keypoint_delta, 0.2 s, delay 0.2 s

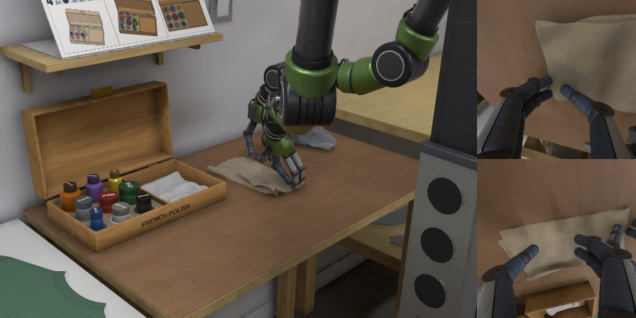R 66 655 1602, -5 99 -16, 61 -10 -78, 55, tips 0 -37 145, 12 35 147, -12 35 147. L 150 687 1488, 35 94 3, -58 20 79, 12, tips 0 15 145, 12 -15 147, -12 -13 147. Base. Camera 1527, 0 39 92, 100 -1 0

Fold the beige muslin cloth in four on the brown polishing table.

R500500499497501504503500497t500500500i500500500m500501500 L489482481466507506473512500t500501501i500500500m500500500 B500500500
